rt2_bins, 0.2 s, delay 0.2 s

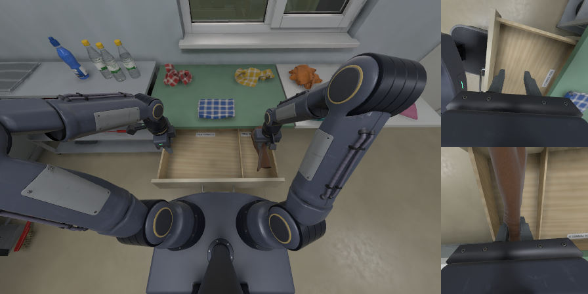R 413 -212 783, 0 0 -100, -2 100 0, 20. L 352 214 892, 0 0 -100, 99 17 0, 40. Base. Head 0 60. Camera 39 0 1432, 50 0 -87, 0 -100 0

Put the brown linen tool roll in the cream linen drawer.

0 128 128 128 128 128 128 217 128 128 128 128 128 128 163 128 128 128 128 128
